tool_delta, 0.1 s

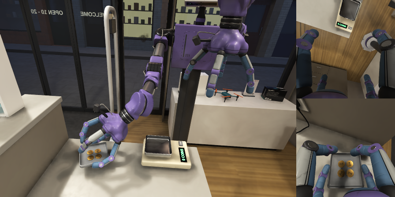R -214 465 475, -75 60 -28, 15 57 81, 93, tips 0 -44 174, 32 0 171, 18 69 178, -69 -18 178. L 256 199 552, 0 100 0, -87 0 49, 195, tips 0 110 179, 110 0 179, 0 -110 179, -110 0 179. Camera 544, 2 45 89, 100 -4 0

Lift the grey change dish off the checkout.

R508492491498499500485t500500500i500500500m482473496r527517496 L500500500
